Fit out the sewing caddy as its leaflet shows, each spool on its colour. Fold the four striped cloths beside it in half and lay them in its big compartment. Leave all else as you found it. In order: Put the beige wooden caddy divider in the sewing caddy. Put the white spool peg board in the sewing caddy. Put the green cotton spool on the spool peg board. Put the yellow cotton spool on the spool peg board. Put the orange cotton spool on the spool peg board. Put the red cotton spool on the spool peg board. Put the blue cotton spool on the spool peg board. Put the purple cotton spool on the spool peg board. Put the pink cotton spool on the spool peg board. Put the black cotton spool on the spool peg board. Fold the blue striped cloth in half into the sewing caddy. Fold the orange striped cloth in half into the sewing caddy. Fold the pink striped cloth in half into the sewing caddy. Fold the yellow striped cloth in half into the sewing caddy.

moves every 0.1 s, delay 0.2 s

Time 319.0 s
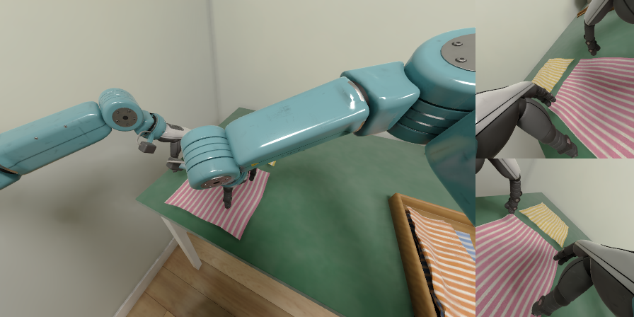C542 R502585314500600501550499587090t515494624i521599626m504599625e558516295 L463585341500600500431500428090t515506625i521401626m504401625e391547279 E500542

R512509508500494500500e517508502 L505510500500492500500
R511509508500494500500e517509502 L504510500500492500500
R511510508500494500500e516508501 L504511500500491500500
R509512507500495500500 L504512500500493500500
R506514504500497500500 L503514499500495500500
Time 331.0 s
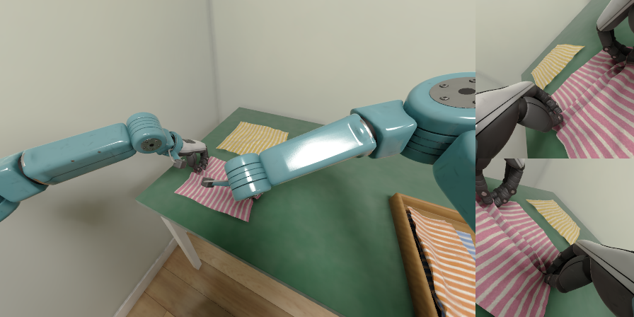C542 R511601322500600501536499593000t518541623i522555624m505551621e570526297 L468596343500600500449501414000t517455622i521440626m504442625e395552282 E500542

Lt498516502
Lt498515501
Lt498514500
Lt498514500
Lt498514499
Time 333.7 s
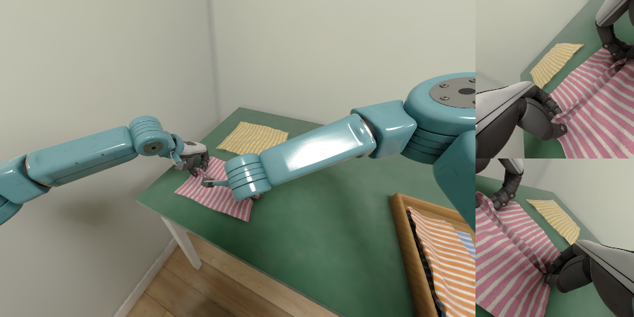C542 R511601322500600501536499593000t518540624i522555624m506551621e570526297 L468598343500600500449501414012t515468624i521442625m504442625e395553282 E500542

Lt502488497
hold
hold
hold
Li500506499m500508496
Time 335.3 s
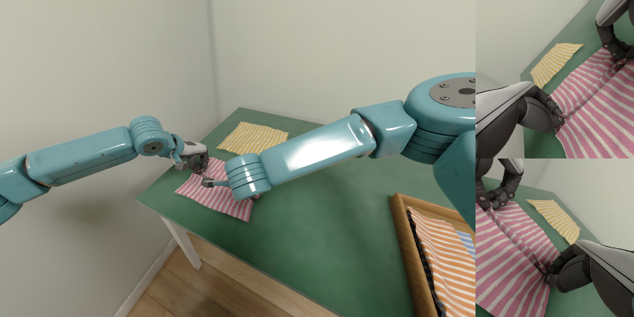C542 R511601322500600501536499593000t518540624i522555624m506551621e570526297 L468598343500600500449501414000t517458623i521444625m505453617e395553282 E500542

R501493500m499494495 L500491500i500509496
R500490500m499495496 L500489500
R500488500 L500487499
R500488501 L500486499i499509496
R500489501 L499487499
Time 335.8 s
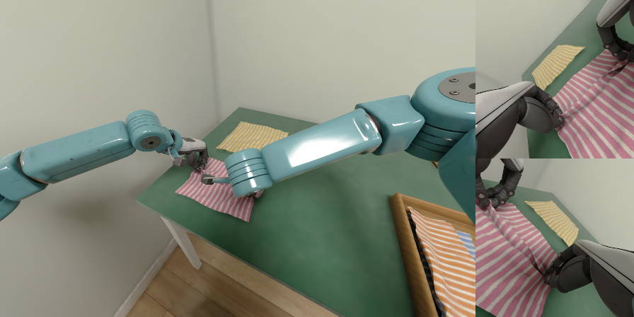C542 R511597321500600501536499593000t518540624i522553624m504548618e570525297 L468594343500600500449501414000t518458623i521445624m505454617e395552282 E500542

R500491500 L499489500
R500494500 L500493500
hold
hold
hold
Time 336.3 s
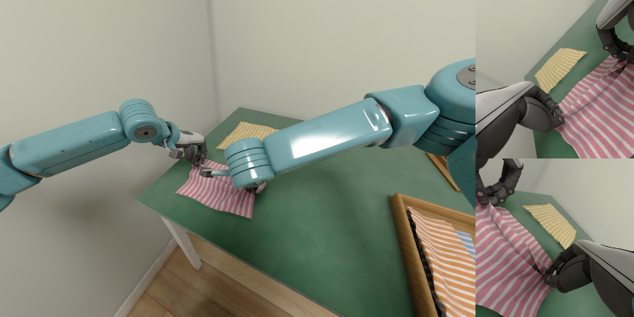C542 R511593322500600501536499593000t518540624i522553624m504547618e571522296 L468589343500600500449501414000t518458623i521445624m505454617e395549282 E500542

R500492500500499500500 L500491500500501500500e499492500
R499483500500498500500 L500482500500502500500
R499473500500498500500 L500473500500503500500
R500469500 L500468500500504500500
R500466500 L501464502500504500500
R498467498500501500500 L502466503499506500500
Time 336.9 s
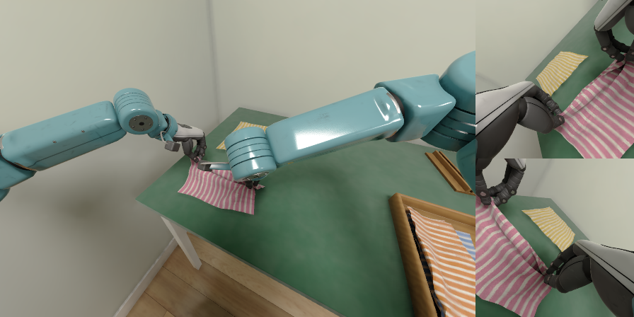C542 R511584322500600501534499594000t518540624i522553624m504547618e573516294 L468580343501600501446501416000t518458623i521445624m505454617e395544283 E500542

R497471497500504500500 L504470507499510500500
R496476496499508500500 L506474511500513501500
R496482496499511500500 L507481513500515501500
R495487496500512500500 L508486513500516500500
R494490496500513500500 L509490514500515500500
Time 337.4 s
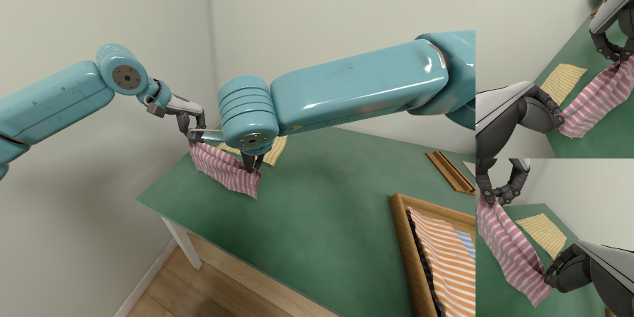C542 R510569320500600500541500591000t518540624i522553624m504547618e570509292 L470564347500600500432500427000t518458623i521445624m505454617e401538287 E500542

R494491496500513500500e482491497 L509490513501514500500
R495492497500512500500e483488495 L509491511501512500500
R495492498500511500500e484484492 L507493509500510500500
R496494498500509500500 L506495507500508500500
R497496499500506500500 L505496506500506500500
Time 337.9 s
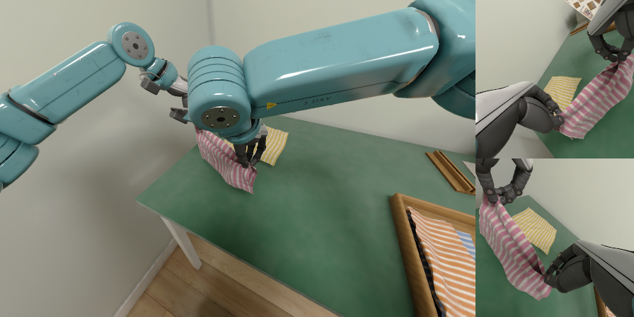C542 R507564318500600500561500579000t518540624i522553624m504547618e562504290 L475559353500600500416500446000t517458623i521445624m505454617e411536292 E500542

R498498499
R499499500500501500500 L501499501500501500500
R500500500
hold
hold
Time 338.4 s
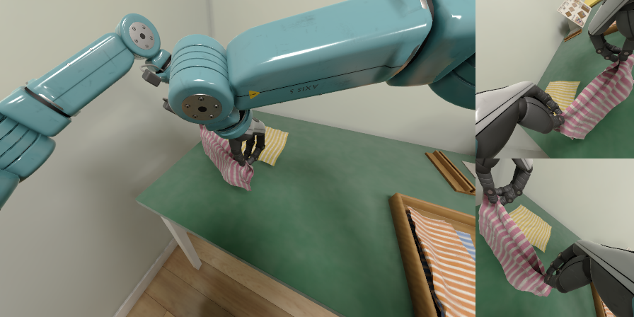C542 R505562318500600500567500574000t518540624i522553623m504547618e560502289 L476557355500600500412500453000t517458623i521445624m505454617e414535293 E500542

hold
hold
hold
hold
hold
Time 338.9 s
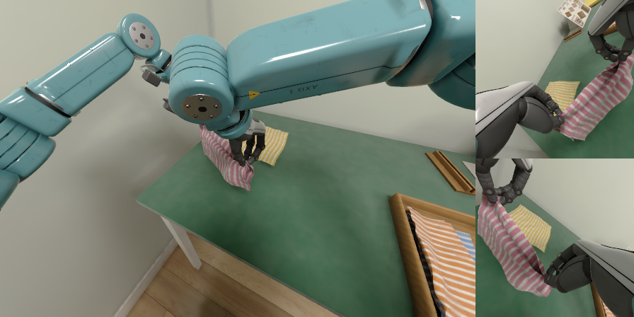C542 R506563318500600500567500574000t518540624i522553623m504547618e560503289 L476557355500600500412500453000t517458623i521445624m505454617e414535293 E500542

hold
hold
hold
B500500498
B500500492
B501500483
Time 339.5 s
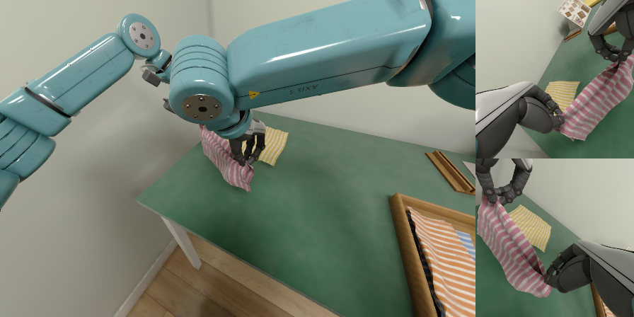C542 R506563318500600500567500574000t518540624i522553623m504547618e560503289 L476557355500600500412500453000t517458623i521445624m505454617e414535293 E500542

B501500475
B501499467
B501499458
B501500451
B502500445
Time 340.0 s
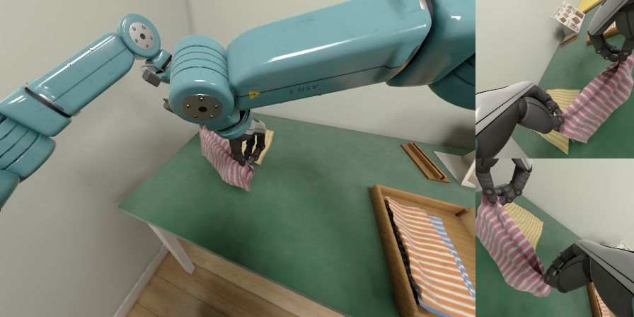C542 R506563318500600500567500574000t518540624i522553623m504547618e560503289 L476557355500600500412500453000t517458623i521445624m505454617e414535293 E500542

Li499509496 B502499439
B502499434
B502499429
Ri499492496 Li500509496 B502499426
B502499424
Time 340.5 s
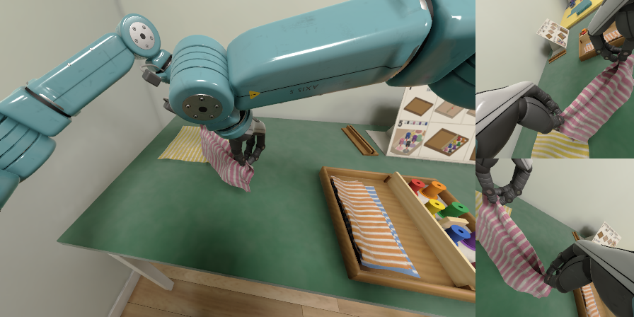C542 R506563318500600500567500574000t518540624i522553623m504547618e557503290 L476557355500600499412500453000t517458623i521445624m505454617e411535291 E500542

B502500422
B502500421
Ri499491496 B502499421
B503499423
Li499509496 B503499425
